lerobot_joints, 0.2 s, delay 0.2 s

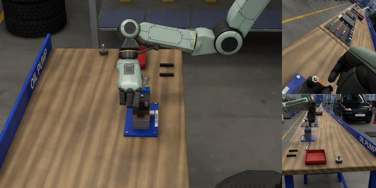R joints -6 22 82 37 -99 -79, 575 177 925, 0 0 -100, -5 100 0, 9, tips 25 35 130, 24 74 130, 8 53 90, -13 48 80. Torso joints 759. Base. Camera 470 1495 1859, 5 -83 -56, -100 -5 -2
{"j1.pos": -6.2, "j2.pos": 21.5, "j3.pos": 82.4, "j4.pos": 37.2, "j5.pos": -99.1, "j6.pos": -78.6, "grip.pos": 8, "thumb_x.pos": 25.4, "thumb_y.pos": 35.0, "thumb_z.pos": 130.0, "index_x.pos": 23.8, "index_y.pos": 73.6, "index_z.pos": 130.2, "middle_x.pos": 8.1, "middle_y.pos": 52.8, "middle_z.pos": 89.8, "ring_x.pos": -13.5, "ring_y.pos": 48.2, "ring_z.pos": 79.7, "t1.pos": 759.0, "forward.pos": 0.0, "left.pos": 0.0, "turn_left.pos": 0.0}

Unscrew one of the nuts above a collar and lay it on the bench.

{"j1.pos": -4.2, "j2.pos": 21.8, "j3.pos": 82.3, "j4.pos": 37.6, "j5.pos": -100.1, "j6.pos": -80.3, "grip.pos": 4, "thumb_x.pos": 21.3, "thumb_y.pos": 40.0, "thumb_z.pos": 128.2, "index_x.pos": 23.6, "index_y.pos": 73.0, "index_z.pos": 130.5, "middle_x.pos": 8.1, "middle_y.pos": 52.9, "middle_z.pos": 89.8, "ring_x.pos": -13.5, "ring_y.pos": 48.4, "ring_z.pos": 79.3, "t1.pos": 758.9, "forward.pos": 0.1, "left.pos": 0.0, "turn_left.pos": 0.0}
